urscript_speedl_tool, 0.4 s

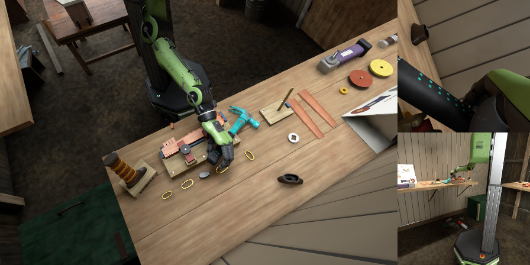R 60 705 235, -14 75 -64, 74 -35 -57, 48, tips 15 15 125, 21 79 126, 4 78 125, -12 80 122. Base. Camera 1623, -1 90 43, 100 1 0

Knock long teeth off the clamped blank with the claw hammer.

speedl(in_tool([0.000, 0.000, 0.001, 0.00, 0.00, 0.00]), a=5)
rq_move(165)
set_thumb([0.000, 0.010, 0.000])
set_index([0.000, -0.017, 0.000])
set_middle([0.000, -0.014, 0.000])
set_ring([0.000, -0.014, 0.000])
set_base([0.000, 0.000, 0.000])
